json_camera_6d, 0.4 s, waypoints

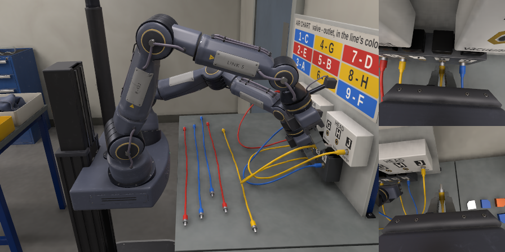R 342 46 809, 53 77 35, 1 40 -92, 14. L 434 109 1100, 53 75 41, 2 47 -88, 14. Base. Camera 639, -3 -92 -40
{"right": {"position": [0.342, 0.046, 0.809], "rotation": [0.848, -0.489, -0.205, 0.011, 0.403, -0.915], "gripper": 0.014}, "left": {"position": [0.434, 0.109, 1.100], "rotation": [0.851, -0.471, -0.233, 0.017, 0.468, -0.884], "gripper": 0.014}, "base": [0.000, 0.000, 0.000]}

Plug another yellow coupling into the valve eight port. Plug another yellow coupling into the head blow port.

{"right": {"position": [0.344, 0.047, 0.809], "rotation": [0.848, -0.488, -0.205, 0.011, 0.404, -0.915], "gripper": 0.000}, "left": {"position": [0.440, 0.108, 1.100], "rotation": [0.848, -0.478, -0.230, 0.022, 0.464, -0.886], "gripper": 0.000}, "base": [0.001, 0.000, 0.000]}
